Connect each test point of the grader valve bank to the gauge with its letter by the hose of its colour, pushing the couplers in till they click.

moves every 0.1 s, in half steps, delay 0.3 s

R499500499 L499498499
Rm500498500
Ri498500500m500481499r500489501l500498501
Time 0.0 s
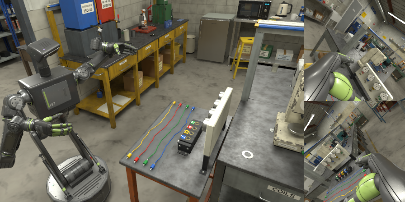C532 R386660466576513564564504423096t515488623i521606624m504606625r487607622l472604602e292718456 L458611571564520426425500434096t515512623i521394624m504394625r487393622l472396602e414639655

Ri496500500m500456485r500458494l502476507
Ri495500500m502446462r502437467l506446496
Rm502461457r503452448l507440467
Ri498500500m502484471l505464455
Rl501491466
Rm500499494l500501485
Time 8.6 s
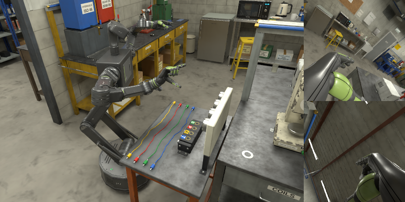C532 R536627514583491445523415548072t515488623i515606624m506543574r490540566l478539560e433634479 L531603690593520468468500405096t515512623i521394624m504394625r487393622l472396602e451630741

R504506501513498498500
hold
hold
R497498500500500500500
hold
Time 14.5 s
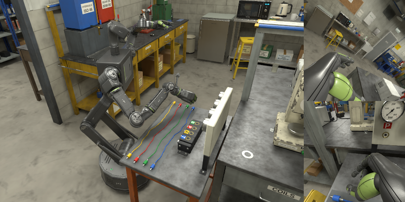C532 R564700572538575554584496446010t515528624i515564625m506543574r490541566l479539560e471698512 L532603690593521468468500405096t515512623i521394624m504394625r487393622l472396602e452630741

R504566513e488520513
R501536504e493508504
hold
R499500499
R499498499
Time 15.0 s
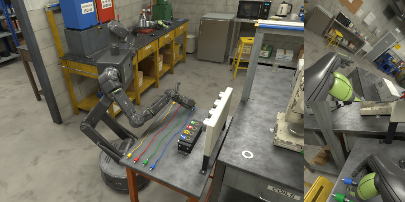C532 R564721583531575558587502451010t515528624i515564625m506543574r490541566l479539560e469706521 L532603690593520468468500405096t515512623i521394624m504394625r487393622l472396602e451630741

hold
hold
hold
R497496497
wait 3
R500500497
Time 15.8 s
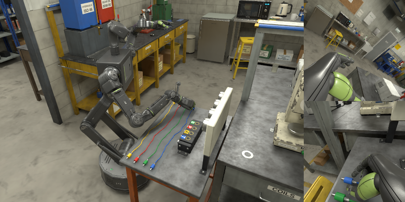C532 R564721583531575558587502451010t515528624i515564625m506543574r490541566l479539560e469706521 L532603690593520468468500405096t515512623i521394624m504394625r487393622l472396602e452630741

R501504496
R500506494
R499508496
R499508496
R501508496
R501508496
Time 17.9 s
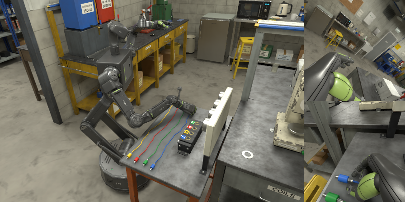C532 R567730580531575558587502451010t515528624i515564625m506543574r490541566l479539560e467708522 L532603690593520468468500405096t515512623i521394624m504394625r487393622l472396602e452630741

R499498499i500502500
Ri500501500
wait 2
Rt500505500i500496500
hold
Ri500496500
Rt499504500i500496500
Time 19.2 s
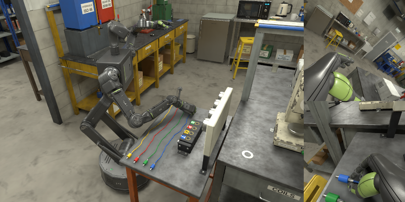C532 R567730581531575558587502451001t515535624i516558625m506543574r490541566l479539560e467708522 L532603690593520468468500405096t515512623i521394624m504394625r487393622l472396602e452630741

Rt501509497i502490496m500500497r500500497l500500497
R499496499t501510496i502489496
R499486499t501511496m500500497r500500497l501500497
R499472499m500500497r500500497
R499458499m500500497l501501498
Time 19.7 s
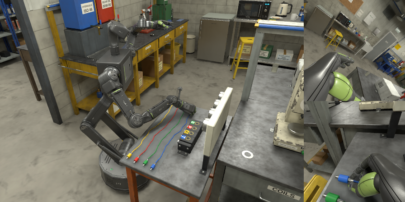C532 R567730581531575558587502451000t515537624i516556625m506543573r490540565l479539559e467708522 L532603690593520468468500405096t515512623i521394624m504394625r487393622l472396602e452630741

R499452499t501510497m500500497r500500497l500500498
R499468499
Rm500500497r500500497l500500498
hold
R499498499m500500497r499501498l500501498
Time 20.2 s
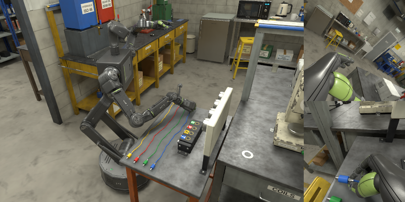C532 R567723581531575558587502451000t515537624i516556625m506544568r491540560l479540555e469706522 L532603690593520468468500405096t515512623i521394624m504394625r487393622l472396602e452630741

hold
hold
R501484493492502500500m500501498r500501499l500501499
R507462484480502498500
R512436476467502496500
R518416464458502498500r500502499e554444491
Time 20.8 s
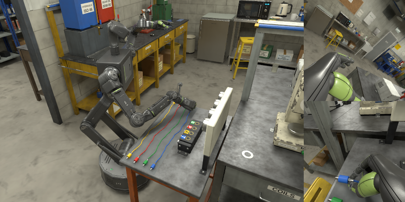C532 R567722581531575558587502451000t515537624i516556625m506544564r490541557l478541552e470706522 L532603690593520468468500405096t515512623i521394624m504394625r487393622l472396602e452630741

R521406461452502498500e559430493
R520404459449502495500e557428496
R512416453449504498500
R500434442449508501500
R487452432452510504500
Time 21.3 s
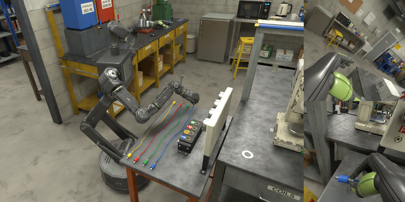C532 R571705572534589531586484451000t515537624i516556625m506545562r490543556l478542551e481694520 L532603690593520468468500405096t515512623i521394624m504394625r487393622l472396602e452630741

R477466425452512507500
R473474421452512507500
R472476420452514507500e497464472
R472476420452514509500e495464470
R473478418452514509500e492468470
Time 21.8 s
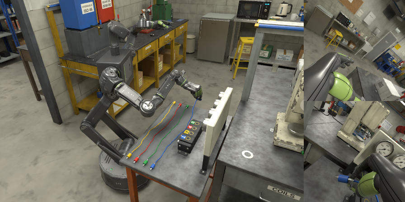C532 R571689555533593485583464458000t515537624i516556625m506545562r490543556l478542551e488681517 L532603690593520468468500405096t515512623i521394624m504394625r487393622l472396602e451630741

R469490411458512512500e481478465
R463502397465512519500e468482455
R458514390471510525500e459486450
R457522389475510526500e454490450
R457524392478510526500e452492454
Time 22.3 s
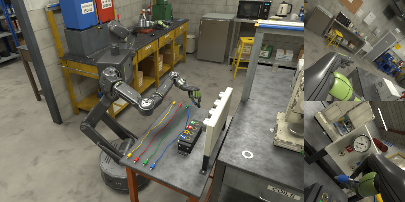C532 R563684531521579443582454466000t515537624i516556625m506545562r490543556l478542551e485672508 L532603690593520468468500405096t515512623i521394624m504394625r487393622l472396602e451630741

R457526392481510529500e451488456
R462530407492506531500
R470532430506502534500
R479530455513502532500
R485522472513500527500
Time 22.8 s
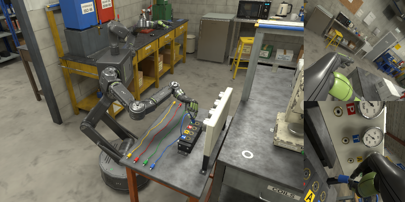C532 R551689501497566425589467467000t515537624i516556625m506545562r490543556l478542551e473669495 L532603690593520468468500405096t515512623i521394624m504394625r487393622l472396602e452630741

R493512485510500515500
R496504493
hold
hold
hold
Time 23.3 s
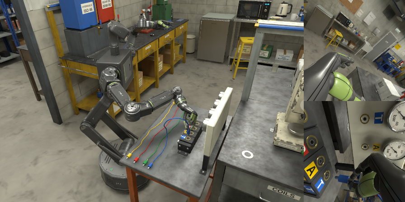C532 R546697489478569431593493465000t515537624i516556625m506545562r490543556l478542551e468668491 L532603690593520468468500405096t515512623i521394624m504394625r487393622l472396602e452630741

hold
hold
R499498501
hold
hold
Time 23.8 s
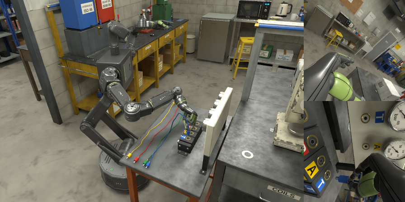C532 R546697489478569431593494465000t515537624i516556625m506545562r490543556l478542551e468668491 L532603690593520468468500405096t515512623i521394624m504394625r487393622l472396602e452630741

hold
hold
hold
hold
hold
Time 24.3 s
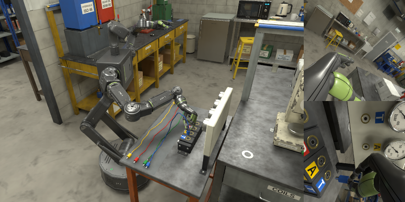C532 R546697489478569431593493465000t515537624i516556625m506545562r490543556l478542551e468668491 L532603690593521468468500405096t515512623i521394624m504394625r487393622l472396602e452630741

hold
R500506500503500500500
R501514501507500501500
R501518501507500501500
R501518501507500501500
R500514500506500500500
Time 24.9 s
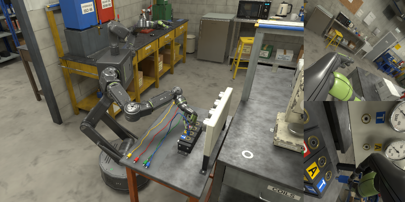C532 R546698489478570432593494464000t515537624i516556625m506545562r490543556l478542551e468668491 L532603690593520468468500405096t515512623i521394624m504394625r487393622l472396602e452630741

R500512500
R497510500
R497510500
hold
hold
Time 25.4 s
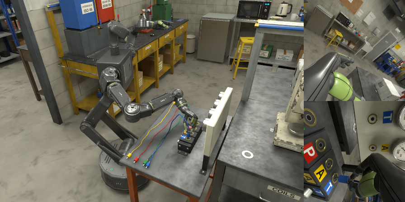C532 R547703489478573435593496464000t515537624i516556625m506545562r490543556l478542551e468670492 L532603690593520468468500405096t515512623i521394624m504394625r487393622l472396602e452630741

hold
R497506500t502512496i502487495
R497514500497500500500t502513496
R496520501
R494526500499500499500
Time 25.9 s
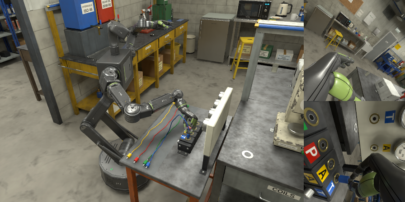C532 R547704490478573435593496464000t515537624i516556625m506545562r490543556l478542551e468670492 L532603690593520468468500405096t515512623i521394624m504394625r487393622l472396602e452630741

R496528499499498496500
R493528499499498496500i502486495
R489530497499500496500
R487534496499500496500
hold
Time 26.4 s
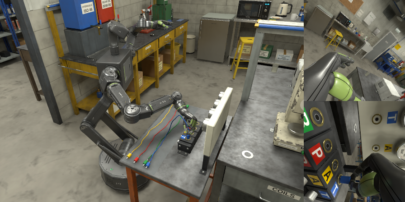C532 R547706490481571433593492465000t512538623i516556625m506545562r490543556l478542551e467672492 L531603690593520468468500405096t515512623i521394624m504394625r487393622l472396602e452630741

R494528494501500501500
hold
hold
R499514496506500514500
R503506494509500520500e517486505
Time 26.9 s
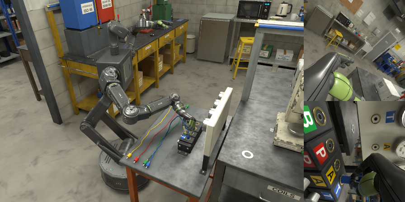C532 R546708490485571431593486465000t512540623i516557626m506545562r490543555l478542551e465674492 L531603690593520468468500405096t515512623i521394624m504394625r487393622l472396602e451630741

R503496494507500518500
R501490496506500514500
R500490497t502513495
Rt501512496i502487495
Rt501514495i502486495
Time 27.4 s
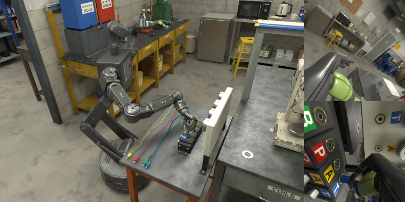C532 R546707490477572434594498465000t515538624i516556625m506545562r490543555l478542551e468671492 L532603690593520468468500405096t515512623i521394624m504394625r487393622l472396602e451630741

R497492500500500500500
hold
R499494501t501511497i502489496
R503488511t500504499i501496499
R508480530501502499500t500499500i500501500
R507476565514502494500t499496500i499505500
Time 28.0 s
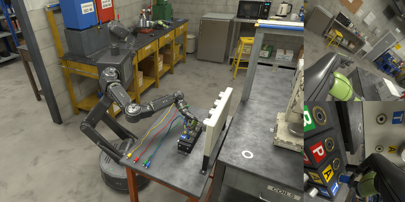C532 R547707490476572435594500465000t516537624i516555626m506545562r490543555l478542551e468671492 L532603690593521468468500405096t515512623i521394624m504394625r487393622l472396602e452630741

R506480597527502490500t499490500i498511500m500500502r500499502l500499501
R498488612536504482500i499509500m500499507r500498506l501498505
R491498610542506479500t500495500m500499505r500498504l500499504e510518515
R485502608545504479500m500498505r500497504l500499503
R486500606546504481500m500498504r500498504l500500502
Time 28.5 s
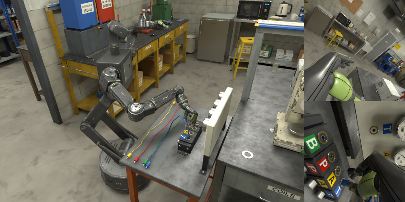C532 R548703503478579443593500464003t515534624i516559625m506545563r490543556l478541551e473671496 L532603690593520468468500405096t515512623i521394624m504394625r487393622l472396602e452630741

R485502608546506481500m500499504
R488504608546506481500l501500502
R486508609546504478500m500501502r500500502
R486512606546504478500l500500502e493546524
R485526605545504479500r500501501e486552526
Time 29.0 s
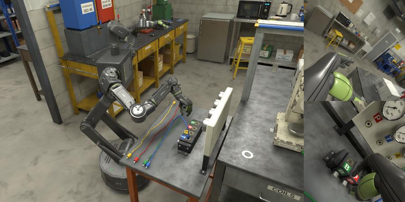C532 R546703534494598481591498459009t515529624i515565625m507542571r490539564l478540557e475679501 L532603690593520468468500405096t515512623i521394624m504394625r487393622l472396602e452630741

R486540604545504479500m500501501r500501501e478562532
R488550602545504479500l501499501e468570536
R486552601543504481500e464570540
R486550595542504482500e460566542
R489544586538504484500e460560542
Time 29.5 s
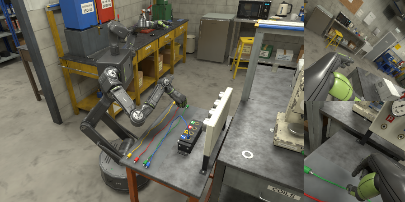C532 R544710566513596523589498454010t515529624i515565625m507543573r490540566l478540559e472693509 L532603690593520468468500405096t515512623i521394624m504394625r487393622l472396602e452630741

R491538569529504487500e464548537
R491528550521502490500e471534527
R495514526511500494500
hold
R500498497501500499500
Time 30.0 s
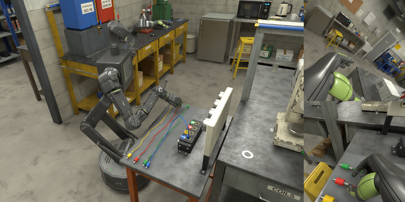C532 R542722591528579554587502451010t515529624i515565625m507543574r490540566l479539560e462710520 L532603690593520468468500405096t515512623i521394624m504394625r487393622l472396602e452630741

R500498497
hold
hold
hold
hold
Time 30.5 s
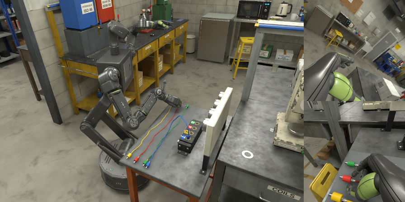C532 R541724595531576558587502451010t515529624i515565625m507543574r490540566l479539560e460712521 L532603690593520468468500405096t515512623i521394624m504394625r487393622l472396602e451630741

R500500497
hold
R500498497
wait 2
R501508493500502500500
R504518490
R508524491500502500500
R510524496
R508520500
R506514500
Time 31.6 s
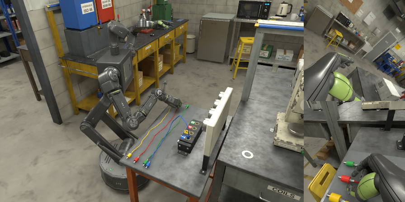C532 R542726594531576557587502450010t515529624i515565625m507543574r490540566l479539560e459712521 L532603690593520468468500405096t515512623i521394624m504394625r487393622l472396602e451630741

hold
R500500497
hold
hold
Rt500504500i500496500
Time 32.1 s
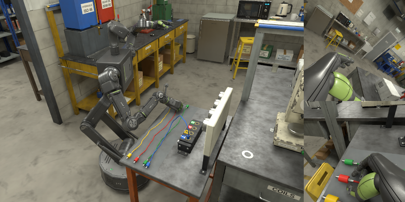C532 R544730594531576557587502450010t515529624i515565625m507543574r490540566l479539560e458713522 L532603690593520468468500405096t515512623i521394624m504394625r487393622l472396602e451630741

hold
Rt500504500i500496500
Rt500504500i501495500
Rt500504500
Rt500504500i501495500
Rt500504500i500495500
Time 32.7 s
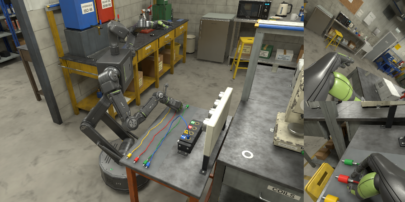C532 R544730594532576557587502450004t515533624i515561625m507543574r490540566l479539560e458713522 L532603690593520468468500405096t515512623i521394624m504394625r487393622l472396602e451630741

Rt500501499i500498499
Rt500505498i500495498m500500499r500500499l500500499
Rt501510496i502491496m500500497r500500497l500500497
R499492499t501511496i502490496
R499482499m500500497r500500497l501500497
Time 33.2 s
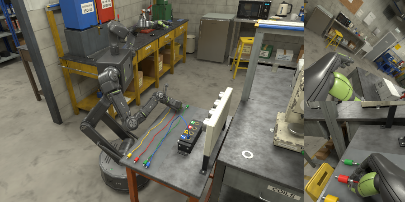C532 R544730593532576557587502450000t515536624i516556626m507543574r490540566l479539560e458713522 L532603690593520468468500405096t515512623i521394624m504394625r487393622l472396602e452630741

R500466500t501510497m500500497r500500497
R500454500m500500497r500500497l501501498e521486495
R499458499t501508498i501492497m500500497r500500497l500500498
Rt501505499i501495499m500500497r500500497l500500498
R499494499t501504499i500497499m500500497r499501498l500501499
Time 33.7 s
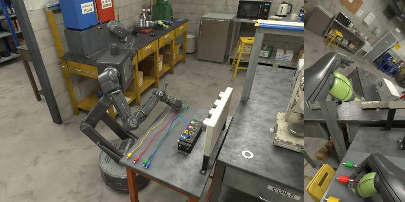C532 R544726594532576557587502450000t515537624i517556625m507544569r491540562l479539555e460713522 L532603690593520468468500405096t515512623i521394624m504394625r487393622l472396602e452630741

Rm500501499
Rr499502500l500501500
R500496497m500500501
R512480487491500497500
R526458475479500496500
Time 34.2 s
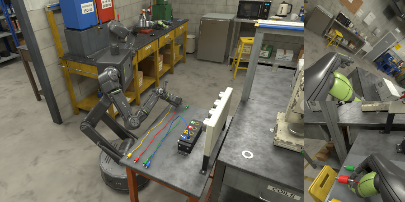C532 R544722594531576557587502450000t515536624i516556625m507544566r490541559l479540553e462711521 L532603690593520468468500405096t515512623i521394624m504394625r487393622l472396602e452630741

R542434462465502496500
R556414451453502494500
R563406447448500494500e583420497
R561406445448500494500l500500501e575414497
R547420443448504497500e558422498
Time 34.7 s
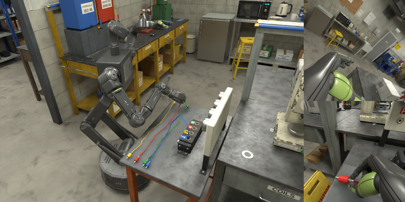C532 R551711587534584541586490450000t515537624i516556625m507544566r490542559l479541553e470706521 L532603690593520468468500405096t515512623i521394624m504394625r487393622l472396602e452630741

R530440437448506500500t500504499
R516456435449508501500
R506468431449510504500
R502474432448512505500
R502476432449512504500
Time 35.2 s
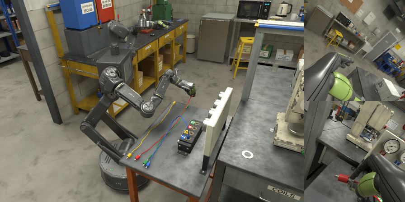C532 R564691570537593496584465459000t515536624i516556625m507544566r490542559l478541554e487685521 L532603690593520468468500405096t515512623i521394624m504394625r487393622l472396602e452630741

R502478429451512505500e508460486
R501484424451512508500t501503499i501497499l501500500e504462482
R496498410454510516500t500499501i499502501m499499506r500499505l501499504e492470470
R493508429471506516500t500501501i500500501m499499508r500498507l501498506
R495506468i500499501
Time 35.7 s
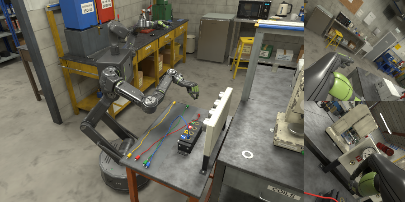C532 R565684550530581450582452471000t515540623i517553624m507544566r490542559l478541554e491674517 L532603690593520468468500405096t515512623i521394624m504394625r487393622l472396602e452630741

Rt500504500i500497500l500500502
Rt500501500i500499500
Rt500503499i500497499
R503504503510500501500t500500499i500500499
R509512505521500501500t500493500i499507500
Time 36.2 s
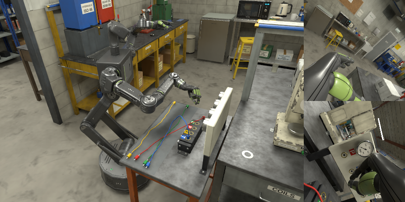C532 R565685538521573435585454476000t515541624i516553626m506543574r490540566l479539560e489670512 L532603690593521468468500405096t515512623i521394624m504394625r487393622l472396602e451630741

R516520512534500502500t500489500i499511500
R520526519542500502500t500490500
R522528521545500502500t500494500i499506500
R522530518544500503500
R522532518544500503500
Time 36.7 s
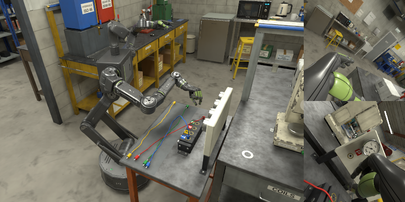C532 R568689541520584450586460468004t515533624i516561625m506543574r490540566l478539560e489672514 L532603690593520468468500405096t515512623i521394624m504394625r487393622l472396602e451630741

R522538518545500502500e494520506
R522554518545500502500
R523568517544500501500
R520572517542500502500
R519566515537502502500
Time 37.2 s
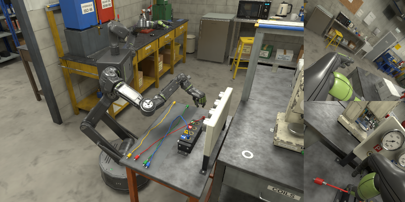C532 R574700548517598488587480455010t515529624i515564625m506543574r490540566l478539560e488678516 L532603690593520468468500405096t515512623i521394624m504394625r487393622l472396602e451630741

R513554512530502501500
R509540508523500500500
R504520504513500498500
hold
R499498499500500500500
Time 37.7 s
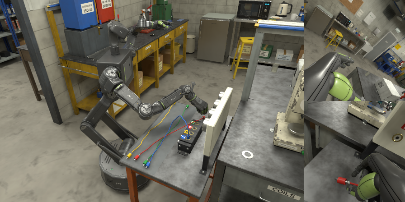C532 R579718553514597522587498451010t515529624i515564625m506543574r490540566l478539560e485688519 L532603690593521468468500405096t515512623i521394624m504394625r487393622l472396602e452630741

hold
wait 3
R496496499
hold
hold
R497498497
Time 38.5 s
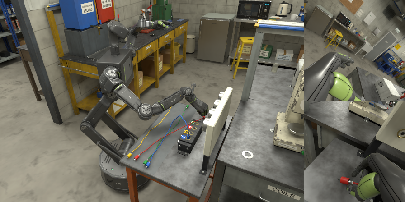C532 R580719554514596525587500451010t515529624i515564625m506543574r490540566l478539560e484689519 L532603690593520468468500405096t515512623i521394624m504394625r487393622l472396602e452630741

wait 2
R499508499496502501500
R499520499489504503500
R500526494492504503500
R503524489496504501500
R501520490497502500500
